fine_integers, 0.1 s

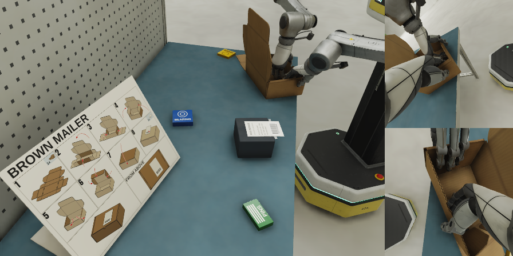R 515 -31 876, -47 -29 -83, 72 43 -55, 33, tips 13 20 134, 24 69 134, 6 68 133, -11 71 131. L 559 164 898, 0 2 -100, 5 100 2, 24, tips 26 -88 116, 32 -125 127, 6 -132 134, -21 -124 129. Base. Camera 1214 1033 1540, -19 -75 -63, -97 24 0
51511,-3085,87565,-13633,-24130,7344,3286,1347,1960,13425,2407,6893,13445,583,6838,13268,-1125,7094,13128,55949,16426,89768,-849,-31392,-371,2417,2635,-8810,11597,3226,-12457,12651,592,-13237,13448,-2060,-12404,12862,0,0,0

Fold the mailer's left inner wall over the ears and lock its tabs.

51344,-3243,86987,-13416,-23937,7528,3543,1355,2301,13417,2437,7275,13540,664,7619,13534,-1127,7087,13130,56021,16382,89537,-843,-31390,-366,2285,2658,-8879,11592,3199,-12220,12750,596,-13200,13480,-2039,-12292,12904,4,-10,0
